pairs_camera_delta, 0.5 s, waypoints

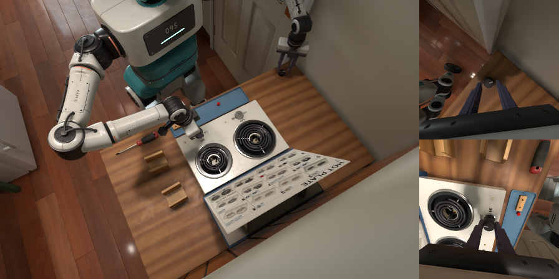R -47 -33 1003, 24 24 94, -48 -81 33, 32. L 363 -349 1196, 1 38 93, 97 21 -10, 42. Base. Camera 1809, -1 -38 -93

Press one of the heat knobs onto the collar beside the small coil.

R: position x=+1 y=+3 z=+7 rotation rx=-0.9 ry=-0.3 rz=+1.2 grip=-31 | L: position x=-1 y=+1 z=-1
